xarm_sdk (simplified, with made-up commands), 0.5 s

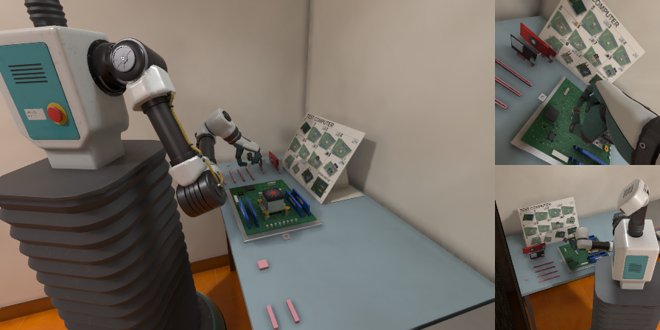R 289 -382 137, 0 0 -100, 48 -88 0, 7, tips 17 31 107, 18 61 108, 6 44 65, -10 42 58, -22 41 52. Base. Camera -521 -533 510, 90 18 -41, 17 -98 -6
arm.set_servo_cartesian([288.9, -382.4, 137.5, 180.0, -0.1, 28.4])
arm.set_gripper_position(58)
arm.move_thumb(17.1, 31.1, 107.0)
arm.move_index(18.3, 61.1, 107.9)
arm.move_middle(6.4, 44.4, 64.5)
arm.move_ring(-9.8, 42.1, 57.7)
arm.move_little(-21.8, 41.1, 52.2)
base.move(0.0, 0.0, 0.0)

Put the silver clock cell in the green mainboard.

arm.set_servo_cartesian([273.3, -363.4, 94.3, 180.0, -0.2, 26.4])
arm.set_gripper_position(0)
arm.move_thumb(17.4, 34.5, 104.9)
arm.move_index(19.1, 56.4, 105.8)
arm.move_middle(6.5, 44.5, 64.5)
arm.move_ring(-10.0, 41.5, 58.3)
arm.move_little(-21.5, 41.2, 52.1)
